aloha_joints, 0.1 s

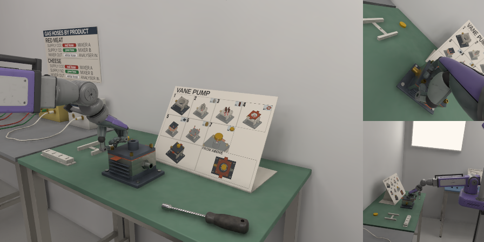R joints -12 80 25 1 -44 -2, 638 147 913, -2 -1 -100, 97 24 -2, 4, tips 17 31 104, 18 64 105, 7 36 87, -8 31 78, -18 33 70. Torso joints 699. Base. Camera 194 -651 1235, 67 70 -25, 72 -69 -1
[-0.216, 1.404, 0.025, 0.017, -0.776, -0.042, 0.04, 0.017, 0.031, 0.104, 0.018, 0.064, 0.105, 0.007, 0.036, 0.087, -0.008, 0.031, 0.078, -0.018, 0.033, 0.070, 0.699, 0.000, 0.000, 0.000]

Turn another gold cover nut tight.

[-0.115, 1.409, 0.050, 0.463, -0.920, -0.820, 0.04, 0.017, 0.031, 0.105, 0.018, 0.065, 0.105, 0.007, 0.036, 0.087, -0.008, 0.031, 0.078, -0.018, 0.033, 0.070, 0.700, 0.000, 0.000, 0.000]
